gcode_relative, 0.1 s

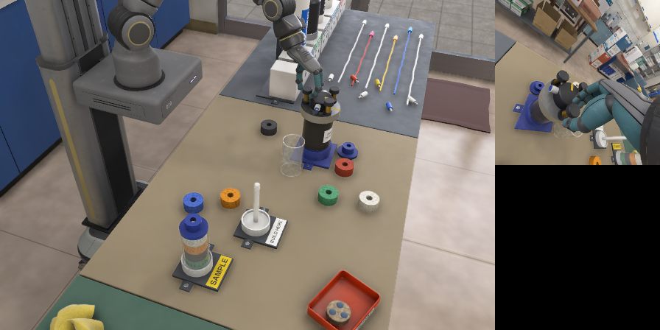R 563 7 199, -1 0 -100, 90 -44 -1, 32, tips 13 17 105, 17 62 105, 3 61 105. Base. Camera 784 -994 830, -27 70 -66, 93 37 1

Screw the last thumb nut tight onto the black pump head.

G91 G1 X0.1 Y-0.2 Z0.5 A0.3 B-0.3 C11.5 S32.2
